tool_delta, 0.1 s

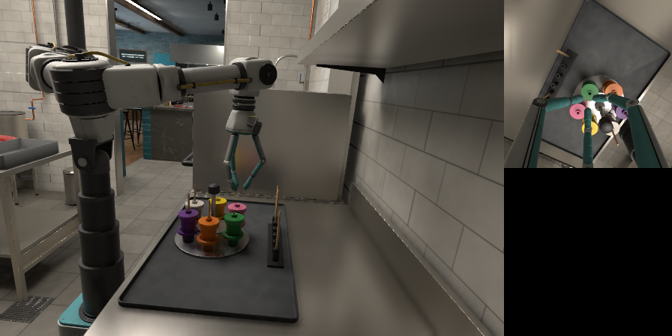R -19 265 783, 0 100 0, -100 0 6, 22, tips 0 -17 200, 15 9 200, -15 8 200. Base. Camera 462, 2 26 96, 100 -6 0

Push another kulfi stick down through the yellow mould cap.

R461454504500500500501t500500500i500500500m500500500 B500500500
